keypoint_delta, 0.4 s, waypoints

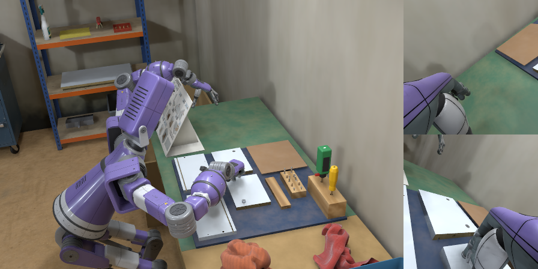R 68 1116 1594, 10 94 33, 52 -33 79, 0, tips 21 44 80, 17 48 125, 6 43 75, -10 40 66. L -47 986 2057, 0 100 0, -98 0 -19, 96, tips 15 12 123, 21 -106 124, 4 -106 125, -13 -107 122. Base. Camera 1999, -3 49 87, 100 6 0

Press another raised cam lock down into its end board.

R500511500500500500500500500t500500500i500500500m500500500r500500500 L500500500501501498500500501 B500500500
